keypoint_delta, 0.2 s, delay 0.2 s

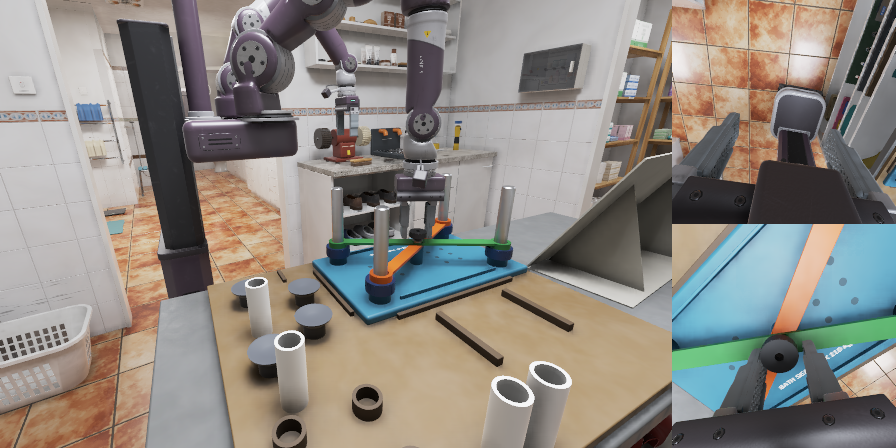R 168 239 639, 0 100 0, -100 0 6, 41. L 38 55 1196, 0 100 0, 43 0 -90, 94. Base. Camera 1192, -1 32 95, 100 2 0

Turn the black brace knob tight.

R505500476494500500503500500 L499499498500501501500501501
